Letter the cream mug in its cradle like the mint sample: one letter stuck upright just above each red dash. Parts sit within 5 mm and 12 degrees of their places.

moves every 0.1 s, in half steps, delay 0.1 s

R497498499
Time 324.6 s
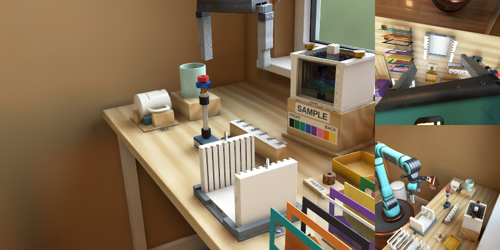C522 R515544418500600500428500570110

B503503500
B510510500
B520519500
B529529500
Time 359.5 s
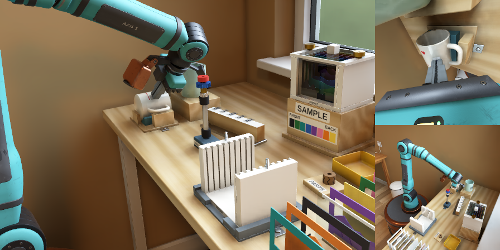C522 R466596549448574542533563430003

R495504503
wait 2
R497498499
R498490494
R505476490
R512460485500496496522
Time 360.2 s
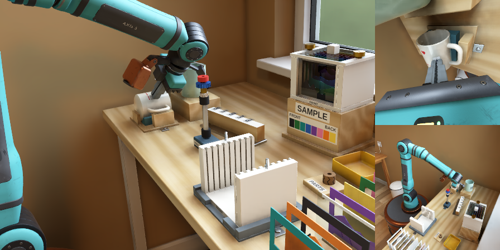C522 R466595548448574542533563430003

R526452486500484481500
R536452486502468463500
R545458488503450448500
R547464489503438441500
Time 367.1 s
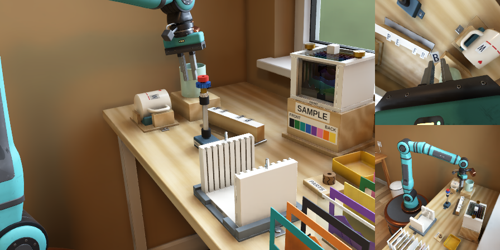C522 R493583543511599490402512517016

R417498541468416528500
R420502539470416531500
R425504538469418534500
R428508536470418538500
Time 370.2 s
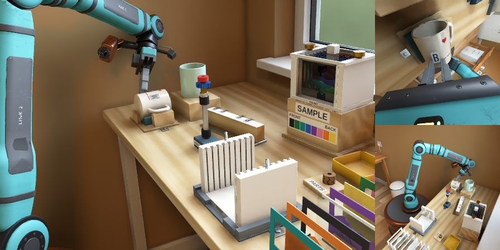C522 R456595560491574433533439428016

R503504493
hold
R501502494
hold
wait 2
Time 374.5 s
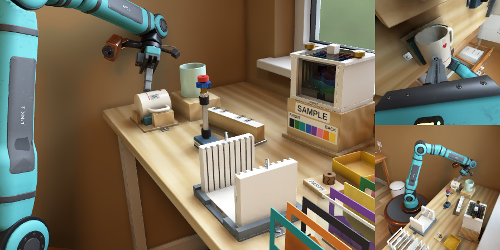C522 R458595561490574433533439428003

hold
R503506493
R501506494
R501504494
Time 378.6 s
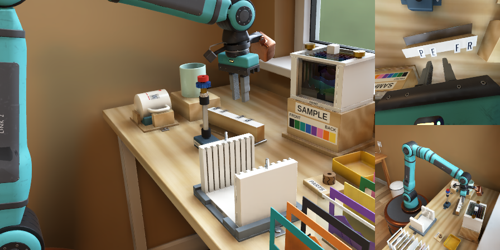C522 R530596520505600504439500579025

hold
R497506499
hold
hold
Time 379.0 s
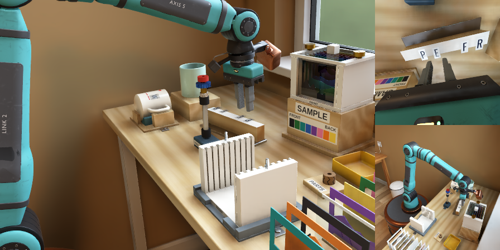C522 R532601519506600505440500580025

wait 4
R497496502
hold
hold
hold
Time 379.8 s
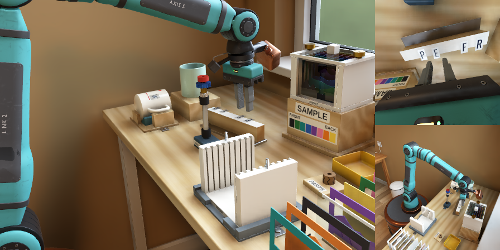C522 R532601519506600504440500580025

R497506499500502500500
R496514498
R496520498
R497520499
R497514499
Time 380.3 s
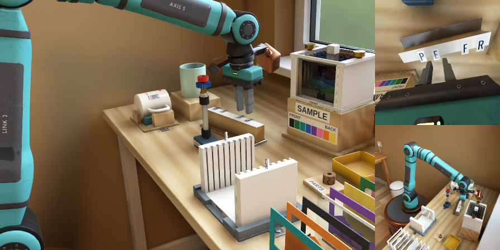C522 R531603519506600504441500580025

R497510499
R497504499
R497502499500500500496
hold
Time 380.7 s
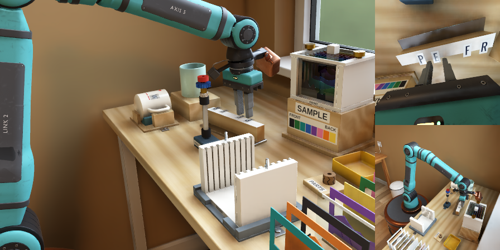C522 R531606519506600504441500581025

R497498499500500500492
hold
hold
hold
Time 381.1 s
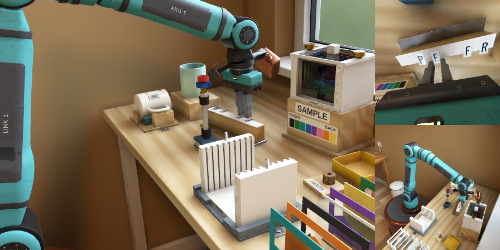C522 R531606519506600504441500580016

R497492499500500500496
R496484500
R492470503
R485456507500496500500
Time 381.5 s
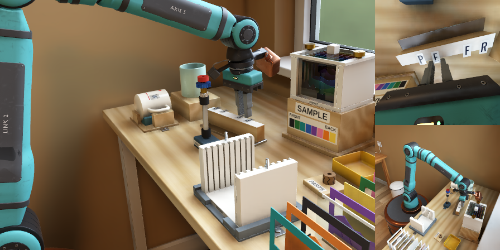C522 R531605519505600504441500581016

R468444513498480501500
R449438521498458504500
R433440529499434506500
R423448532500416507500
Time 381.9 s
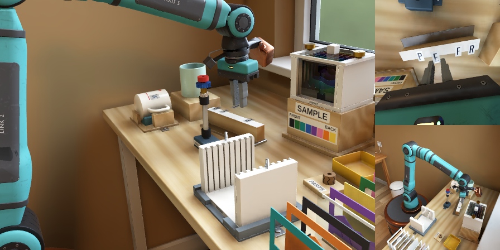C522 R527597521504600504433500574016

R422460533502406511500
R422468533504402510500
R423474532506402510500
R423478532508402509500
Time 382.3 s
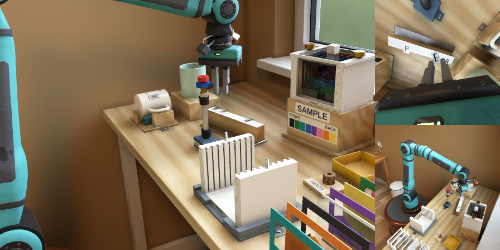C522 R514589526497600505404496529016

R423482532509402511500
R425484531511402510500
R426488533514402510500
R426490533515402509500
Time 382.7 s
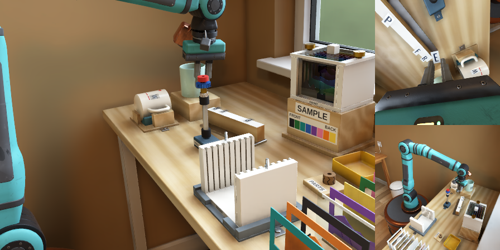C522 R501586532489599506405491470016

R426492533518402510500
R425494531520402509500
R425496531521402508500
R425498531524402508500
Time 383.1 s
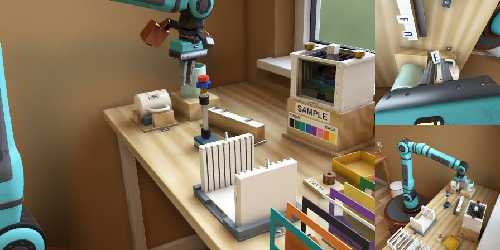C522 R488585537481598507439493421016

R424500534526404507500
R423504535528406506500
R421510536528408506500
R423516535528414506500
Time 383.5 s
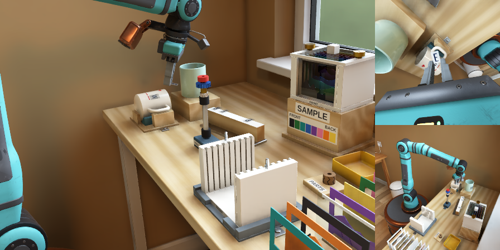C522 R475585543473596507493506400016

R429522534523430507500
R440528529519450504500
R458528520511474502500
R476522511
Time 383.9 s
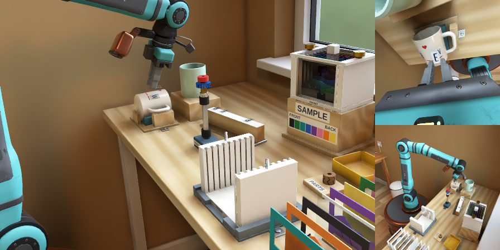C522 R463589549466594507536520409016

R490514504
R497506499500500500500
hold
hold
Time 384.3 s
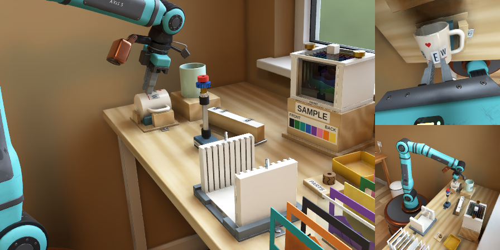C522 R460592551465593508540522411016

hold
hold
hold
R501498497
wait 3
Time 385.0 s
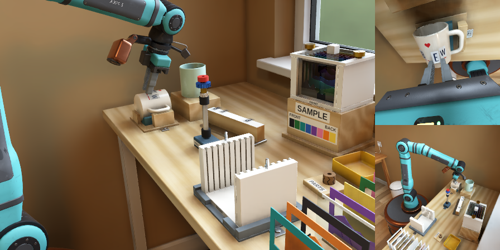C522 R460592551465593508540522411016

R500500500
R499504503
R499506503
R498506501
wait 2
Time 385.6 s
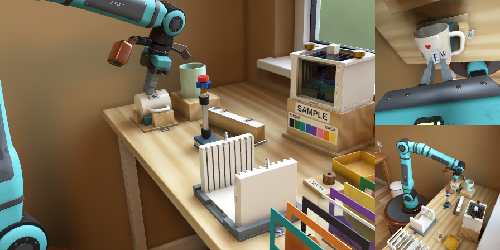C522 R460594551465593508540522411016

hold
R497500499
R497502499
hold
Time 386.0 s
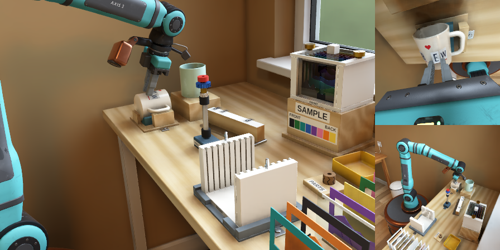C522 R460594551465594508541522411016

hold
hold
hold
hold
R497500499501500502510
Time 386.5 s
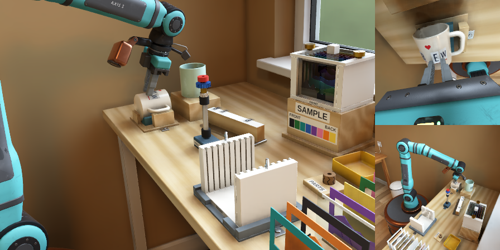C522 R460594551466594508541522411016

hold
hold
R499500498
hold
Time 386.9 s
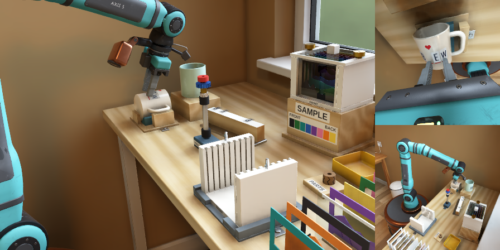C522 R460594551465593508540523411026

R499500498500500500492
R499498498
hold
R498500501500500500505
hold
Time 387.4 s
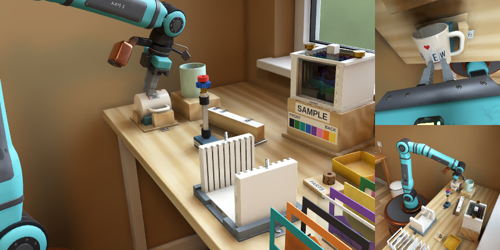C522 R460594551465593508540522411019

hold
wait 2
R499492498
R502486499
R514486503
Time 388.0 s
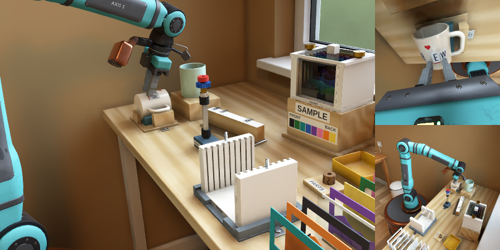C522 R460594551465593508540522411024

R525492510502500499482
R525498510
hold
hold
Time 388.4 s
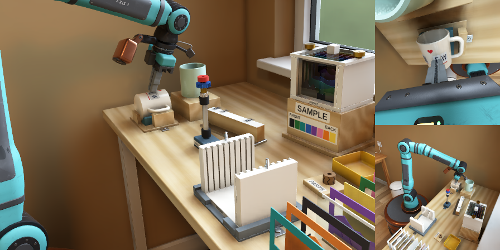C522 R464593553465593508540523411003

R497498499
R496508500
R494518502
hold
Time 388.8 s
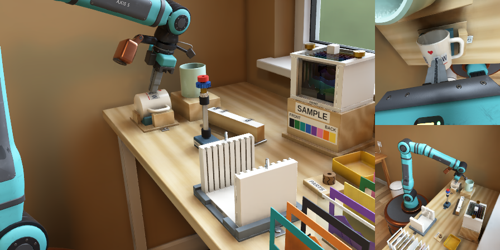C522 R464593553465593508540523411003

R497506499
hold
R497504499
R499498498
R498490497
R490490492
R482494490
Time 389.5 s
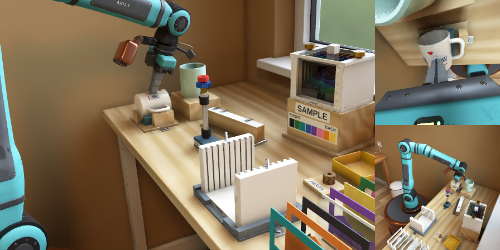C522 R464594553465593508540523411003

R481506493
R489516498
hold
R500506500
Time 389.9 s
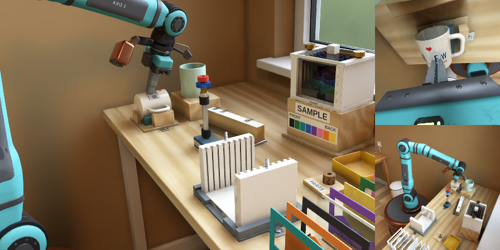C522 R461594552465593508541523411003

hold
R500504500
R502498499
R501492497
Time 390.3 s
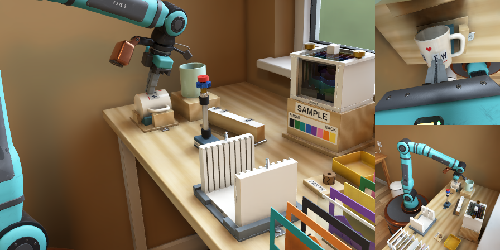C522 R461594552465593508540523412003

R493490493
R484492489
R483502492
R490512499
